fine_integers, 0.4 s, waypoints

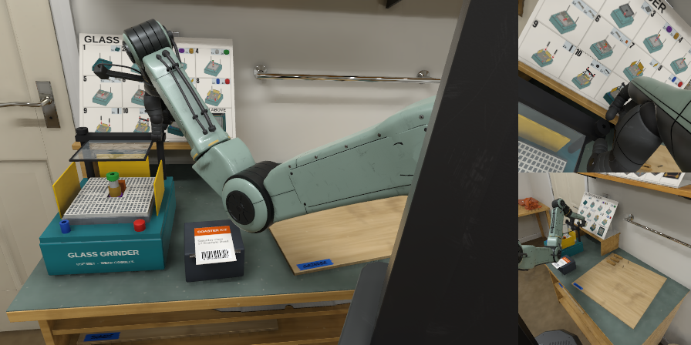R 309 667 220, 5 3 -100, 88 46 5, 22, tips 23 26 129, 23 83 130, 8 52 85, -13 50 74. Base. Camera -291 122 509, 81 38 -44, 44 -90 5
30906,66669,21965,16138,26677,781,2199,2308,2625,12891,2290,8281,12978,834,5187,8542,-1339,5020,7402,0,0,0

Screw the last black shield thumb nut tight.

30891,66655,21975,16075,26687,663,1865,2194,2967,12868,2302,8262,12984,835,5211,8917,-1339,4821,7902,15,0,-10
